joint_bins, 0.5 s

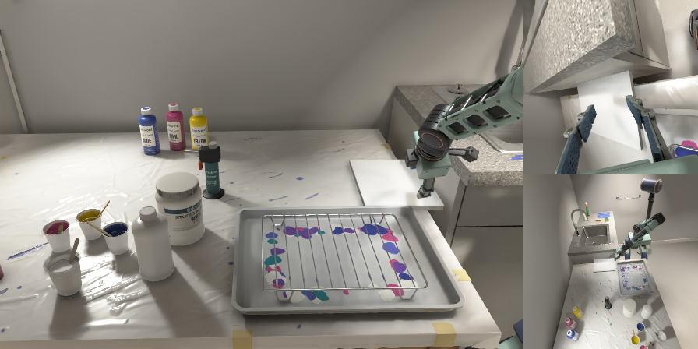R joints -26 50 -68 123 16 24 -43, 332 -355 89, -18 -61 -77, -8 79 -61, 68. Torso joints 259. Camera 739 607 652, -1 -87 -49, -100 2 -1

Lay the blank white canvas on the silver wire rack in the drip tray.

73 168 126 183 156 68 175 96 128
